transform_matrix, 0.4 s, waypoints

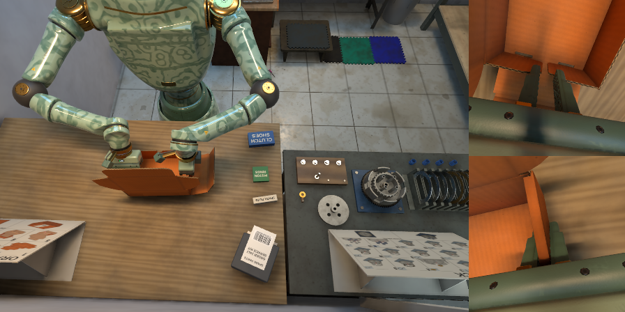R 560 -105 21, 53 1 -85, 3 -100 1, 10. L 529 114 71, 1 -10 -99, -100 -5 0, 20. Base. Camera 893 291 984, -41 -2 -91, -1 100 -1
right matrix: 0.849 0.031 0.528 0.560 0.032 -0.999 0.008 -0.105 0.528 0.010 -0.849 0.021; gripper: 0.010
left matrix: 0.050 -0.999 0.009 0.529 -0.993 -0.051 -0.104 0.114 0.105 -0.004 -0.995 0.071; gripper: 0.020
base: 0.000 0.000 0.000

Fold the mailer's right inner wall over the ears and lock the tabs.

right matrix: 0.837 0.032 0.546 0.561 0.054 -0.998 -0.023 -0.108 0.545 0.049 -0.837 0.003; gripper: 0.016
left matrix: 0.050 -0.999 0.001 0.530 -0.994 -0.050 -0.101 0.114 0.101 0.004 -0.995 0.062; gripper: 0.021
